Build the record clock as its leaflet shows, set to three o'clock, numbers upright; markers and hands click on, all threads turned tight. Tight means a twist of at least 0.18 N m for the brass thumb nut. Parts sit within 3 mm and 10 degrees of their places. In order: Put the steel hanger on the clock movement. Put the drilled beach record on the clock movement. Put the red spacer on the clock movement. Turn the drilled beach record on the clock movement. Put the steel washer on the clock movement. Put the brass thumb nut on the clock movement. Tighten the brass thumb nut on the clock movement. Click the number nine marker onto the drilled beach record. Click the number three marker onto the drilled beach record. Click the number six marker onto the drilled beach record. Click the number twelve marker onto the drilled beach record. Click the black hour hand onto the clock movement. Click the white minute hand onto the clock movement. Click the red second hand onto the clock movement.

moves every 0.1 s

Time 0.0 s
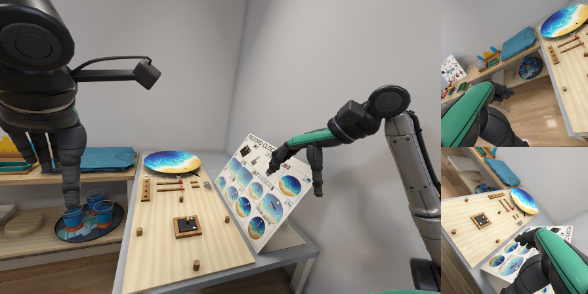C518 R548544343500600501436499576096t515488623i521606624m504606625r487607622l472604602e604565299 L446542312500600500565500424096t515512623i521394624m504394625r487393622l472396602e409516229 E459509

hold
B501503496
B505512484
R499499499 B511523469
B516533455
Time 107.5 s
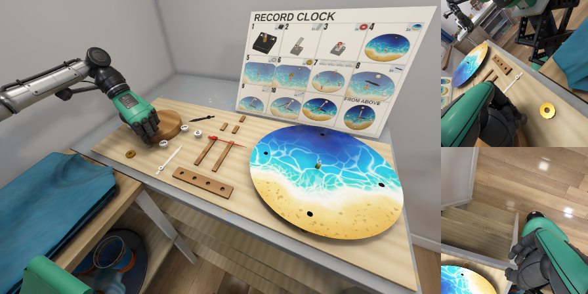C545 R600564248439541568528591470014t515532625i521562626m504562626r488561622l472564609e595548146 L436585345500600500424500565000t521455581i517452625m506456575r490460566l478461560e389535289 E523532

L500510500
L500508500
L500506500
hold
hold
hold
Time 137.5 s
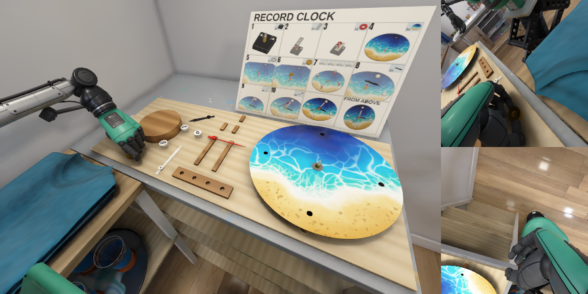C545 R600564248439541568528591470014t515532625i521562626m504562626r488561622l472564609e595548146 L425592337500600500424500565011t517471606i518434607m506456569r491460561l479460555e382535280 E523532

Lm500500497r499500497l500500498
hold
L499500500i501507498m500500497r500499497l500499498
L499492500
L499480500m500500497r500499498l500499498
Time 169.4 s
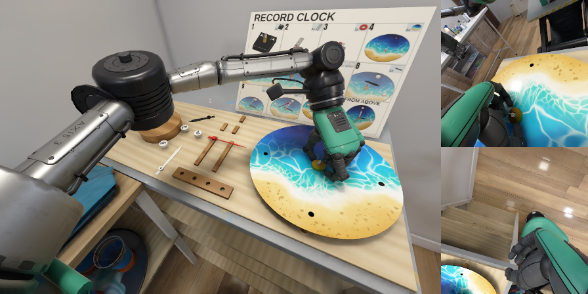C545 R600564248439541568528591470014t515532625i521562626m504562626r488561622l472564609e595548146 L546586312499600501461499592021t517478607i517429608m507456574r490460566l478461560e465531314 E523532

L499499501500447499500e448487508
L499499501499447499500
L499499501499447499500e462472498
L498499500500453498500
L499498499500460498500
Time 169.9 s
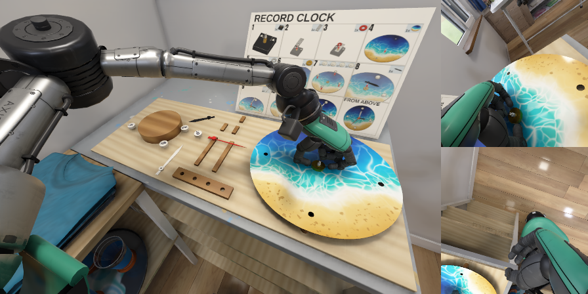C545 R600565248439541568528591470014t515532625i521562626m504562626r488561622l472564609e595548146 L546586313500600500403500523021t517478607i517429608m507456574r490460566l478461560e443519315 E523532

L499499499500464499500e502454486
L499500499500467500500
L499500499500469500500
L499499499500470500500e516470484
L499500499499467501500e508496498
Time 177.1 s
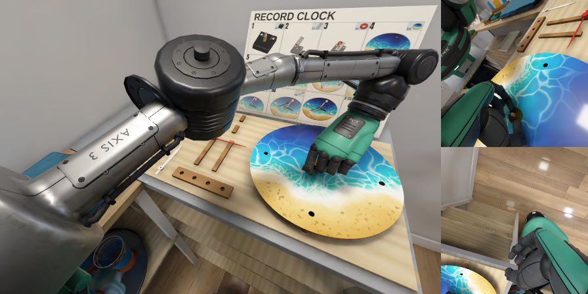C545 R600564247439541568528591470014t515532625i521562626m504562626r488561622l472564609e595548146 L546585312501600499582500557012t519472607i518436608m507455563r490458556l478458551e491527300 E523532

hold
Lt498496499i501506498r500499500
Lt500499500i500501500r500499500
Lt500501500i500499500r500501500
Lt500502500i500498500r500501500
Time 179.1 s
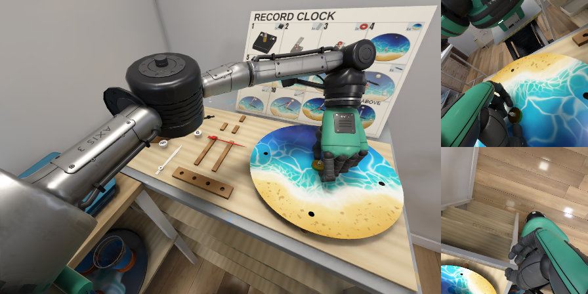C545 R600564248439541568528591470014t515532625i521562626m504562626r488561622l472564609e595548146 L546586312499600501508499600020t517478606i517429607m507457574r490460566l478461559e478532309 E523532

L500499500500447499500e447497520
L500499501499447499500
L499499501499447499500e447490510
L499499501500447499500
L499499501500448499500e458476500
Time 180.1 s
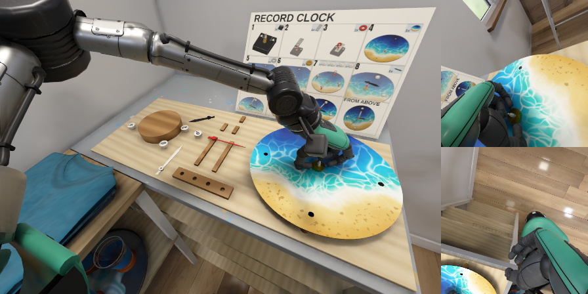C545 R600565248439541568528591470014t515532625i521562626m504562626r488561622l472564609e595548146 L546586313500600500401500489020t517478606i517429607m507457574r490460566l478461559e444507311 E523532

L499500499500469500500e513470486
L499500499499469500500e508493496
L499500500499462500500e507511505
L500498501500453500500
L500499501500448500500
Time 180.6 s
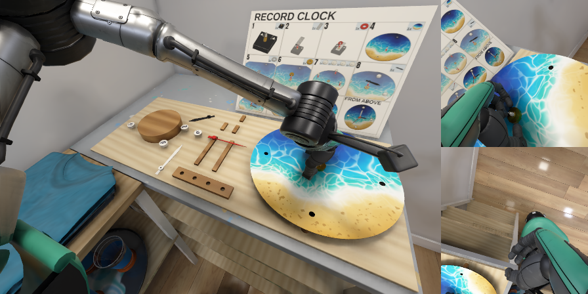C545 R600564247439541568528591470014t515532625i521562626m504562626r488561622l472564609e595548146 L546585313500600499426500433020t517478606i517429607m507457574r490460566l478461559e451502308 E523532

L500499501501447501500
L500500500500447501500e543508495
L499500499500447501500
L499501499500446501500
L500501498499446501500e541513488
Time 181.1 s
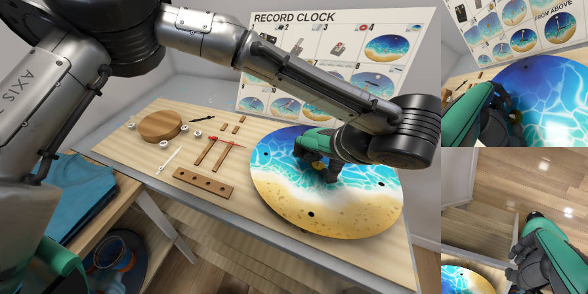C545 R600564248439541568528591470014t515532625i521562626m504562626r488561622l472564609e595548146 L545585313501600500527500404020t517478606i517429607m507457574r490460566l478461559e472506305 E523532

L500500497499447501500e535524492
L501500497499447501500e528544500
L499500498499447501500e522551501
L498503498498448501500e522529493
L499501498499459501500e517506489
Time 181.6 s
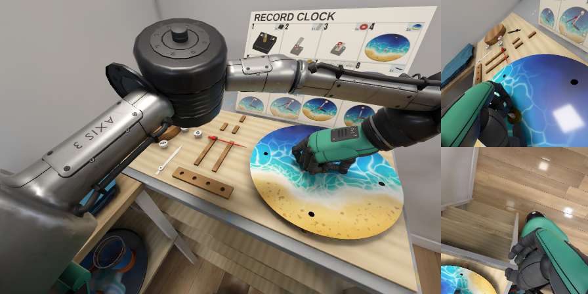C545 R600564248439541568528591470014t515532625i521562626m504562626r488561622l472564609e595548146 L545585313500600500595500468020t517478606i517429607m507457574r490460566l478461559e487523302 E523532

L500500498499473501500e514491488
L500501498499481500500e514473482
L500499500500489499500e511472483
L500498501500496499500
hold
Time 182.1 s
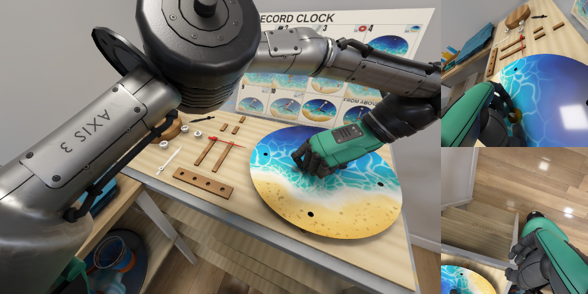C545 R600565248439541568528591470014t515532625i521562626m504562626r488561622l472564609e595548146 L545586313500600501600500491020t517478606i517429607m507457574r490460566l478461559e493515296 E523532

hold
Lt500498500i500502500
Lt501495500i501505500
hold
Li500505500
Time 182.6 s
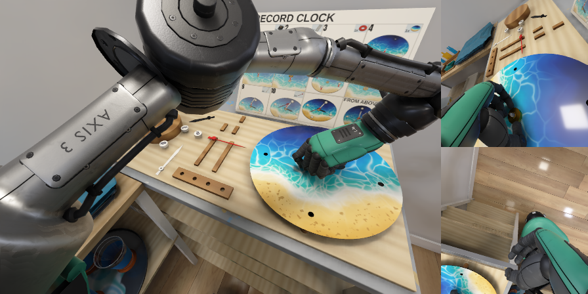C545 R600565248439541568528591470014t515532625i521562626m504562626r488561622l472564609e595548146 L545586313501600500600500491014t517474606i518433607m507457574r490460566l478461559e493515296 E523532

Lt500498500i500504500
Lt499503500i500504500
Lt499501500i500501500
Lt500497498i501503498m500500498r500500498l501500498
Lt500493498i501506497m500500497r500500497
Lm500500497r500500497l501500497
Lt501493498i501508497m500500497r500500497
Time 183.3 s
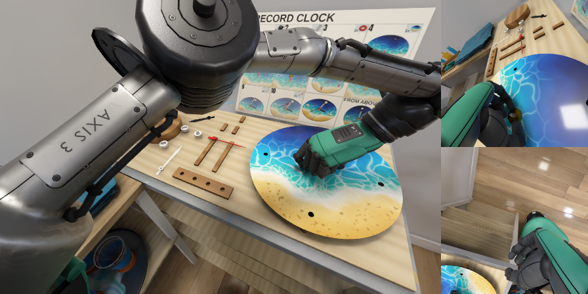C545 R600565248439541568528591470014t515532625i521562626m504562626r488561622l472564609e595548146 L545586313501600500600499491011t517473606i518436607m507457571r490460563l479460557e493515296 E523532

Lm500500497r500500497l500500498
Lm500500497r500500497l500500498
Li502509496m500500497r500500497l500500498
L500500500500501501500e499505502
L499500500500510501500m500500497r500499497l500499498e496506506
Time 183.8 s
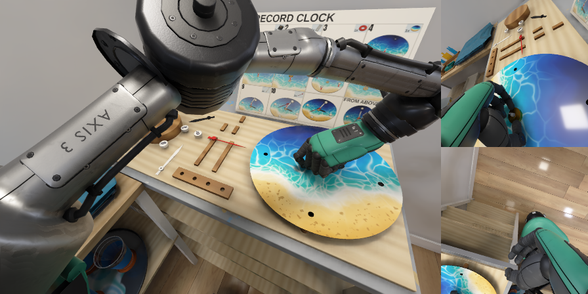C545 R600565248439541568528591470014t515532625i521562626m504562626r488561622l472564609e595548146 L545585312500600500600500490011t518472606i518435608m507457566r490460559l479460554e493515296 E523532

L499501500500521500500e489504510
L499501500500535500500e483506515
L499501501500547500500m500499498r500499499l500499498e476513521
L500500502500552500500e471509521
L500500502501553499500
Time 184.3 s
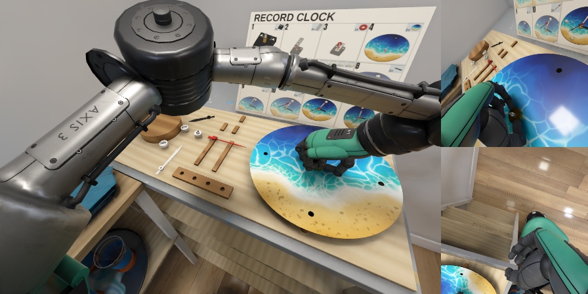C545 R600564248439541568528591470014t515532625i521562626m504562626r488561622l472564609e595548146 L545585313500600499570500429011t518472606i518435608m507456563r490458556l478459551e482519305 E523532

L500500502501553499500t499494497m500499500r499498499
L500500502501552500500
L500500501500552500500
L501500500500553500500
L501500500500553500500
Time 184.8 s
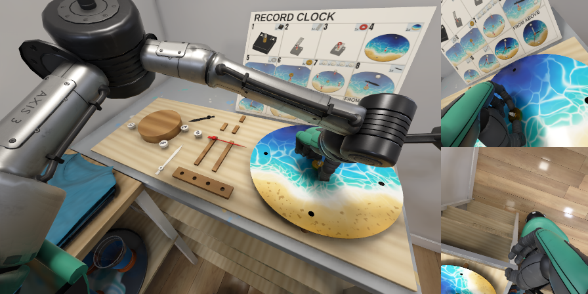C545 R600564248439541568527591470014t515532625i521562626m504562626r488561622l472564609e595548146 L545585313500600500478500402012t518472606i518435608m507455563r489457556l478458551e461515312 E523532

L501500499500552499500e456502506
L501500498500552499500
L501500498500552499500
L502500499500543499500e477506501
L501499499501531499500
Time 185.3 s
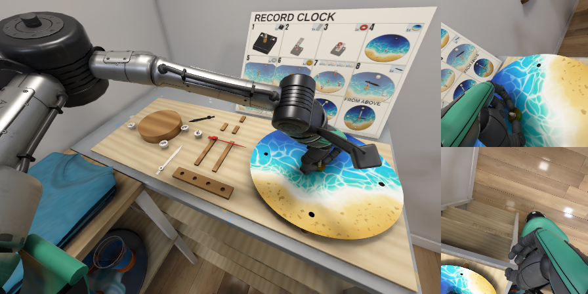C545 R600564248439541568528591470014t515532625i521562626m504562626r488561622l472564609e595548146 L546586313500600500409500459012t517472606i518435608m507455563r489457556l478458551e442518314 E523532

L501499499501517499500
L501499499500506499500
hold
hold
L501500500500507500500
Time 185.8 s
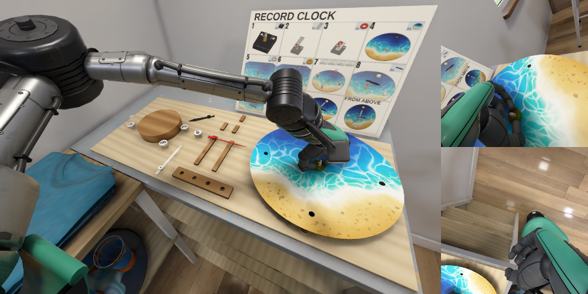C545 R600564247439541568528591470014t515532625i521562626m504562626r488561622l472564609e595548146 L546585313501600500403501474012t517472606i518435608m507455563r489457556l478458551e440519314 E523532

L502500500500515500500t501489495i502514492r500500501l501500501
L502500500500523501500t501483492i503519489
L502500500501530501500
L502500499500533500500t501482491i503519488r500500499
L501501498500533500500l500500499e511521503
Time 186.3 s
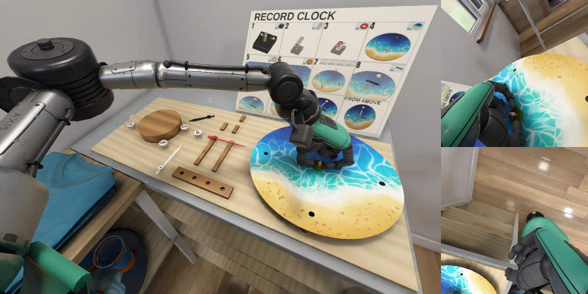C545 R600564247439541568528591470014t515532625i521562626m504562626r488561622l472564609e595548146 L546585313500600500402500519011t518472607i521436608m507455563r490457557l478458552e440527316 E523532

L501501498500533500500
L502501498500533500500
L502501498500534500500e525513500
L502501498500534500500
L502501498500534500500
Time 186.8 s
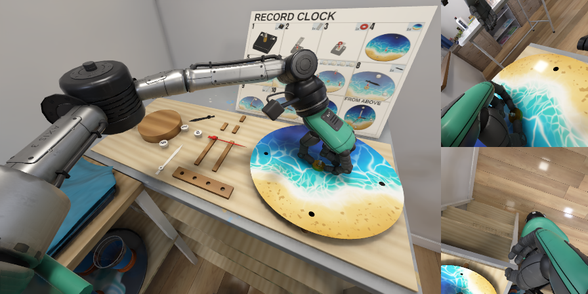C545 R600564248439541568528591470014t515532625i521562626m504562626r488561622l472564609e595548146 L546585313501600501432500573012t519472607i518436608m507455563r490457556l478458551e451535316 E523532

L502501497499534501500
L501501497499534501500e536502493
L501501497500534501500
L501501497500534501500
L500501498500534501500
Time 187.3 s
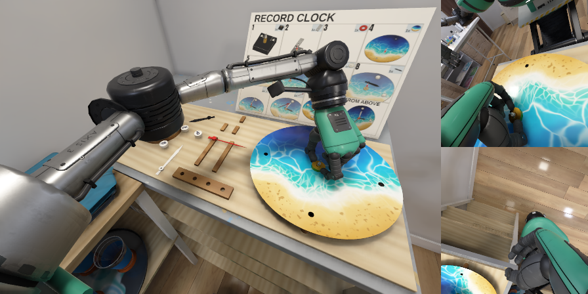C545 R600565248439541568528591470014t515532625i521562626m504562626r488561622l472564609e595548146 L547586313501600500488500599012t520472607i518436608m507455563r490457556l478458551e469537312 E523532

L500500498500534501500e533496486
L499500499501533501500
L499500499501528501500
L499500498500520501500
L499500499500511501500
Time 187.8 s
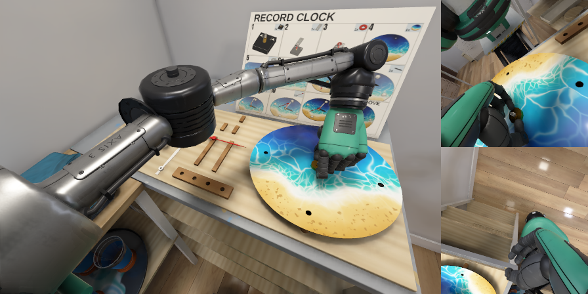C545 R600565248439541568528591470014t515532625i521562626m504562626r488561622l472564609e595548146 L546585312501600500538500592012t522472607i518436608m507455563r490457556l478458551e482535306 E523532

hold
Lt495481491i504519488
hold
Lt496486493i503515491
Lt499495498i501506498
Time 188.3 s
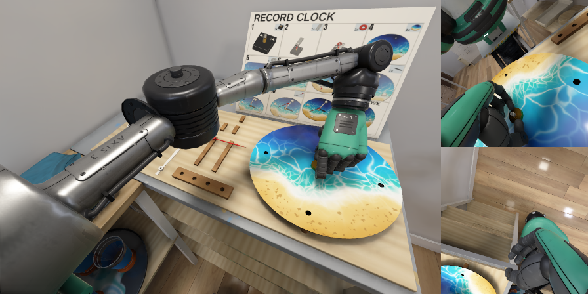C545 R600565248439541568528591470014t515532625i521562626m504562626r488561622l472564609e595548146 L546585312501600500541500591012t522472607i518436608m507455563r490457556l478458551e483535306 E523532

Lt500501500i500499500
Lt500502500
Lt500502500i500497500
Lt500503500i500497500
L500500500t499506500i499493500m500501502r500501501l500501501
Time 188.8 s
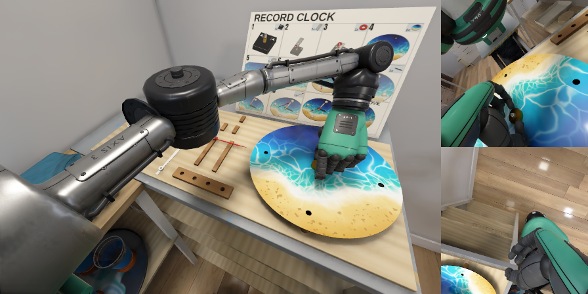C545 R600564248439541568528591470014t515532625i521562626m504562626r488561622l472564609e595548146 L546585312500600500542500591016t522475607i517433608m507455563r490457556l478458551e483535306 E523532

Lt497504500m500501505r500501502
Lt496501499i499497499m500502507r500502506l500501504
Lm500501507r500501504
Lt498499500m500500506l501501506
Lr500502503
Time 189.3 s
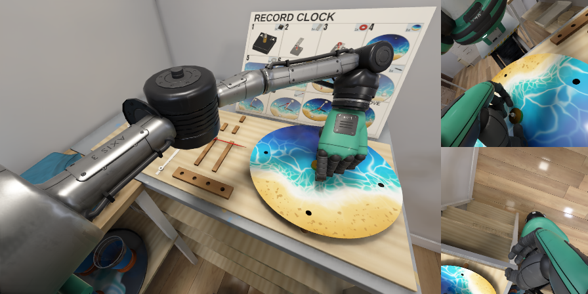C545 R600564248439541568528591470014t515532625i521562626m504562626r488561622l472564609e595548146 L546585312500600500542500591020t518478606i517429608m507457572r490459561l478460555e484535306 E523532

Lr500502503l501501504
Lr500501503
hold
L500498500r500499501
L500489500500497500500r500499501
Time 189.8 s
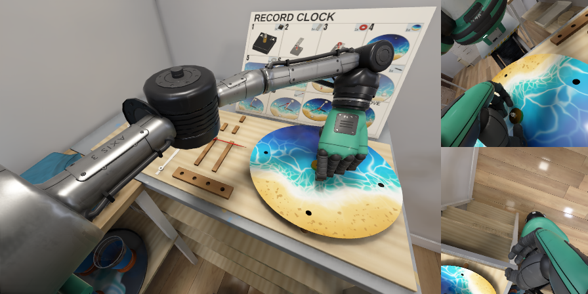C545 R600565248439541568528591470014t515532625i521562626m504562626r488561622l472564609e595548146 L546585312500600500542500591020t517478607i517429608m507456574r490461565l479461559e484535306 E523532

L499478500500494500500r500499501
L493472504500490500500e486486508
L484471508500487500500r500500501e475485512
L470481517500486500500e462492517
L458493524499486500500e450499517
